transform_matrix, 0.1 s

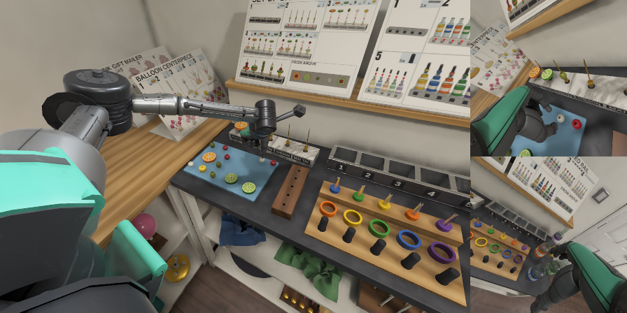R 441 -177 282, 0 0 -100, 100 0 0, 96, tips 15 -12 123, 21 106 124, 4 106 125, -13 107 122, -28 104 102. L 560 368 70, 6 -4 -100, -53 -85 0, 12, tips 14 -28 124, 16 -66 126, 6 -44 74, -10 -40 66, -22 -39 59. Base. Head 41 35. Camera 125 57 516, 53 53 -66, 65 -76 -9
right matrix: 0.001 1.000 -0.001 0.441 1.000 -0.001 0.000 -0.177 0.000 -0.001 -1.000 0.282; gripper: 0.096; thumb: 0.015 -0.012 0.123; index: 0.021 0.106 0.124; middle: 0.004 0.106 0.125; ring: -0.013 0.107 0.122; little: -0.028 0.104 0.102
left matrix: 0.843 -0.534 0.064 0.560 -0.532 -0.846 -0.040 0.368 0.075 -0.001 -0.997 0.070; gripper: 0.012; thumb: 0.014 -0.028 0.124; index: 0.016 -0.066 0.126; middle: 0.006 -0.044 0.074; ring: -0.010 -0.040 0.066; little: -0.022 -0.039 0.059
base: 0.000 0.000 0.000
head: 0.713 0.617

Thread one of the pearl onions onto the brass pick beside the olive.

right matrix: 0.001 1.000 -0.001 0.441 1.000 -0.001 0.000 -0.177 0.000 -0.001 -1.000 0.281
left matrix: 0.843 -0.533 0.064 0.566 -0.532 -0.846 -0.039 0.369 0.075 -0.001 -0.997 0.051; thumb: 0.015 -0.028 0.124; index: 0.015 -0.066 0.126; little: -0.021 -0.039 0.059
